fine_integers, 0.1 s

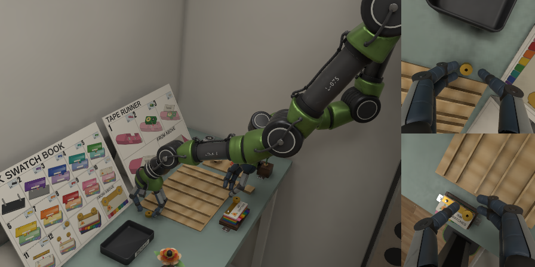R 403 104 910, 30 29 -91, 58 -81 -7, 31, tips 0 -24 145, 12 24 147, -12 23 147. L 612 280 848, 0 0 -100, 98 22 0, 36, tips 0 27 146, 12 -25 146, -12 -26 147. Base. Camera 52 1158 1675, 37 -81 -46, -88 -46 9
40333,10422,90971,-27603,-8593,-5644,3081,0,-2425,14531,1151,2408,14662,-1152,2323,14656,61179,27988,84756,-19649,-24452,11,3565,0,2698,14567,1152,-2550,14636,-1152,-2603,14674,0,0,0

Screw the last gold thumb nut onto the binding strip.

40328,10408,90974,-27604,-8593,-5640,3096,0,-2404,14555,1152,2396,14668,-1151,2261,14652,61190,28039,84052,-19648,-24462,3,3587,0,2668,14496,1152,-2562,14626,-1151,-2602,14618,-12,-16,1
